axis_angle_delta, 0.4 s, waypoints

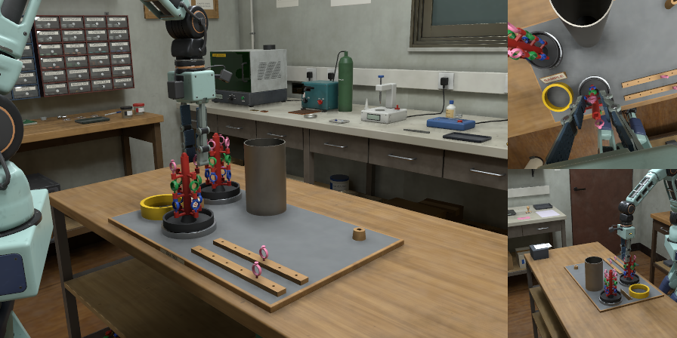R 398 287 179, 0 -1 -100, 42 -91 1, 35. Base. Camera 215 -782 429, 27 93 -26, 96 -29 -3

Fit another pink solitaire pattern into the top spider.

position: 0.0 0.0 1.1
base: 0.0 0.0 0.0
